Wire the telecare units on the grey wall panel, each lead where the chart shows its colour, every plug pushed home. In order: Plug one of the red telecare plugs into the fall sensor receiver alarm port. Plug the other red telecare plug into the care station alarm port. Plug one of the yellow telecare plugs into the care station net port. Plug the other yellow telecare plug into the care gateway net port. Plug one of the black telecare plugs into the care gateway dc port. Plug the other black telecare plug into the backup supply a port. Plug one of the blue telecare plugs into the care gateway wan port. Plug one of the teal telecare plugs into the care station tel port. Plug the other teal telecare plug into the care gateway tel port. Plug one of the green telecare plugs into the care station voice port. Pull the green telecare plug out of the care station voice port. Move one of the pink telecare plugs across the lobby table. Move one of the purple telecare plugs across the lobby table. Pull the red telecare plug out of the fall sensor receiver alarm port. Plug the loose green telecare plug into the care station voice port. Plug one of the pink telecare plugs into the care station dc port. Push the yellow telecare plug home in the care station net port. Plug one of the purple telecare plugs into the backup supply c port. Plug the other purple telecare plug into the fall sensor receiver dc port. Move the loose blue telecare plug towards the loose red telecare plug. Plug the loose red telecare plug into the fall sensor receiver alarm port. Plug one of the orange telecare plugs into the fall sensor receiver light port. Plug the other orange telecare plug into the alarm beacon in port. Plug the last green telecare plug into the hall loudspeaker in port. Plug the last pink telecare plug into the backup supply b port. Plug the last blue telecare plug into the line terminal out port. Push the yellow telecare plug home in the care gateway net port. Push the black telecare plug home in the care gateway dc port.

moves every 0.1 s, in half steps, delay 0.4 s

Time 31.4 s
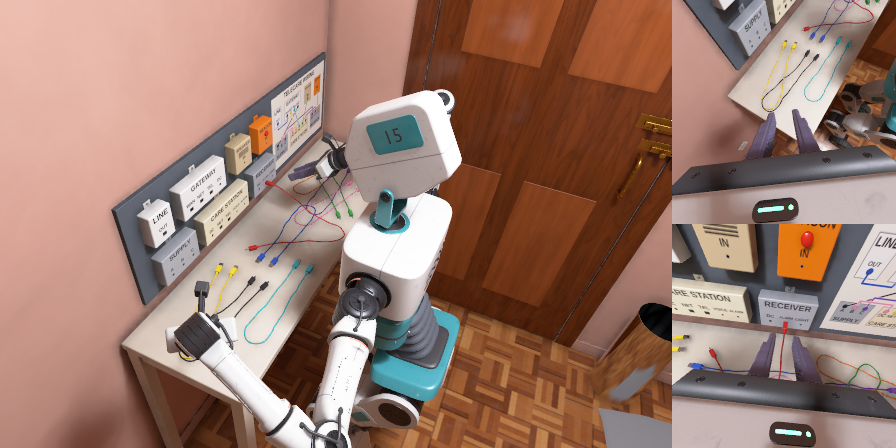C541 R475729580423556530540506592031e592664587 L441721408485581557597500526031e506709341

R493442495491492525500e538512495
R494440491491490525500e538516493
R499440485491488525500e540520493
R503440482491486525500e542522494
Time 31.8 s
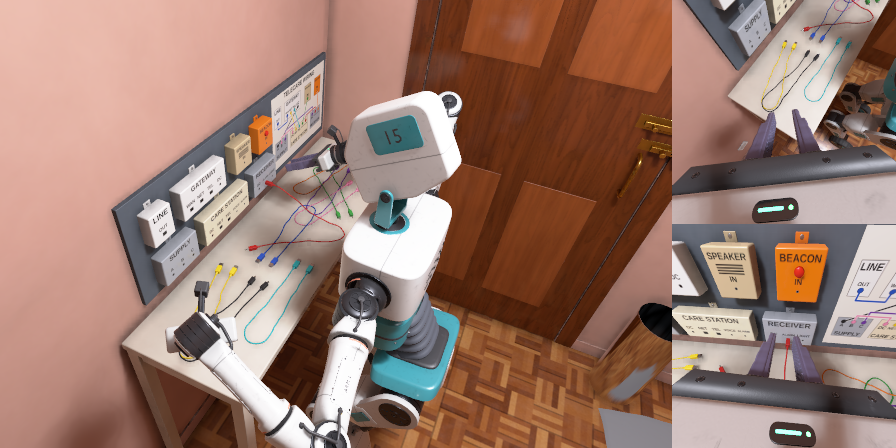C541 R472719581414543526536516592031e599665586 L441721408485581557597500526031e506709341

R506442477491482525500e542526496
R511448472490480522500e539530497
R517454466490478519500e539534497
R522462459491476515500e535538497
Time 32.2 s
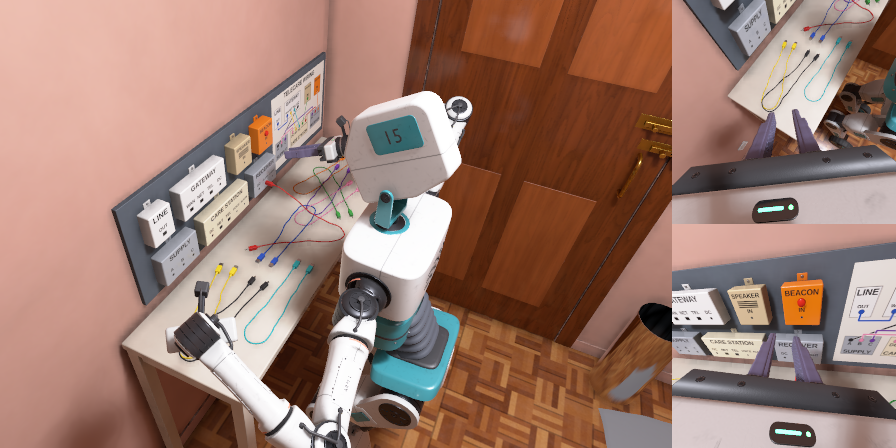C541 R472706578405527516524528593031e608669584 L441721408485581557597500526031e506709341

R525470456492476511500e533542498
R527480454493474507500e529544499
R527492452495472505500e524544503
R529502453496474501500e520546504
